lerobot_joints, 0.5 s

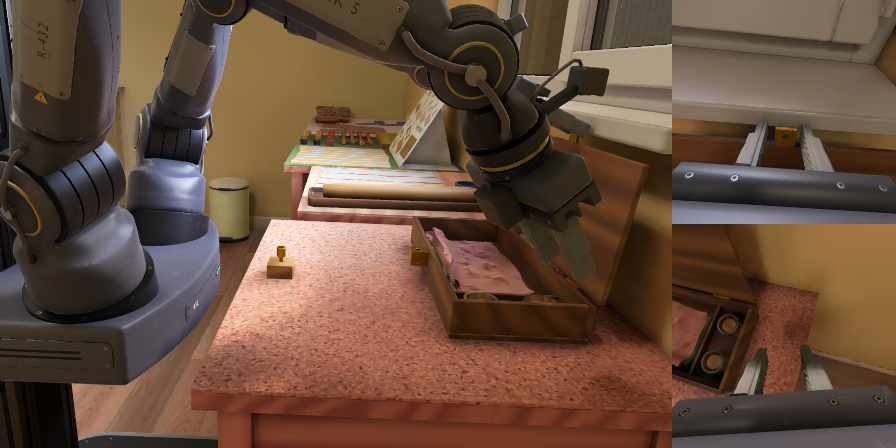R joints 22 24 15 89 -9 33 -30, 599 -301 148, 55 20 -81, 34 -94 0, 37. L joints -59 60 -58 74 -16 8 48, 714 -16 250, 92 -1 -38, -1 -100 0, 37. Torso joints 389. Base. Camera 374 -779 314, 1 96 -28, 100 1 4
{"right_j1.pos": 22.2, "right_j2.pos": 23.9, "right_j3.pos": 14.8, "right_j4.pos": 89.4, "right_j5.pos": -9.4, "right_j6.pos": 33.3, "right_j7.pos": -30.0, "right_grip.pos": 34, "left_j1.pos": -59.4, "left_j2.pos": 59.8, "left_j3.pos": -57.7, "left_j4.pos": 74.3, "left_j5.pos": -16.1, "left_j6.pos": 8.4, "left_j7.pos": 47.6, "left_grip.pos": 33, "t1.pos": 389.2, "forward.pos": 0.0, "left.pos": 0.0, "turn_left.pos": 0.0}

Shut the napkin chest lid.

{"right_j1.pos": 22.1, "right_j2.pos": 23.9, "right_j3.pos": 14.7, "right_j4.pos": 89.4, "right_j5.pos": -9.4, "right_j6.pos": 33.3, "right_j7.pos": -29.9, "right_grip.pos": 34, "left_j1.pos": -59.7, "left_j2.pos": 59.7, "left_j3.pos": -57.9, "left_j4.pos": 74.6, "left_j5.pos": -16.0, "left_j6.pos": 8.2, "left_j7.pos": 47.6, "left_grip.pos": 13, "t1.pos": 389.2, "forward.pos": 0.1, "left.pos": -0.1, "turn_left.pos": 0.0}
